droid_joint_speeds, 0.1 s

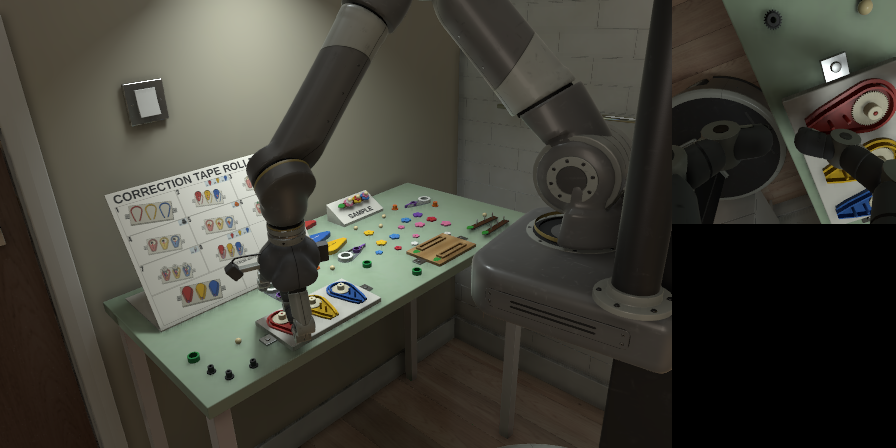R joints -3 34 45 122 -59 48 99, 413 288 53, 8 -5 -100, 86 -50 9, 16, tips 0 -21 158, 30 124 157, 0 18 160, -30 125 157. Torso joints 674. Base. Camera -177 801 569, 63 -67 -39, -75 -66 -7

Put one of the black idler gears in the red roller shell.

[-0.44, 0.44, -0.12, -0.72, -0.18, 0.45, -0.20, 0.90, 0.000, 0.000, 0.000, 0.000, 0.000, 0.000, 0.000, 0.000, 0.000, 0.000, 0.000, 0.000, -0.002, 0.000, 0.000, 0.00]
